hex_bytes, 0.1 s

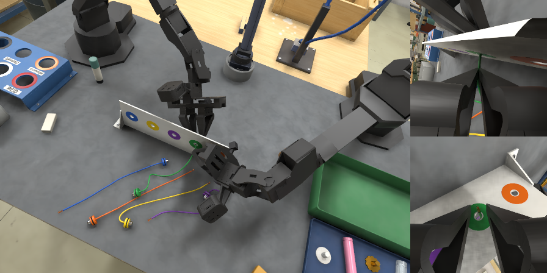R 53 506 317, 15 68 -72, 79 -52 -33, 18. L 48 508 273, -64 52 57, 60 80 -6, 0. Camera 565, 12 84 54, 99 -14 0

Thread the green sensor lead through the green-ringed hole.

8018088027F5806806F51800800800800800800FFF
